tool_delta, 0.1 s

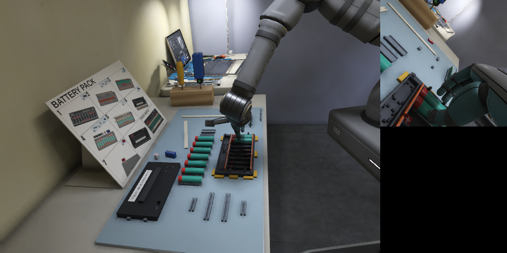R 105 432 781, 7 97 23, 24 -24 94, 24, tips 13 22 105, 17 60 106, 4 57 105. Base. Camera 481, -5 45 89, 99 12 0

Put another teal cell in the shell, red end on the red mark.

R549505488508500499499t500500500i501498499m500500500 B500500500
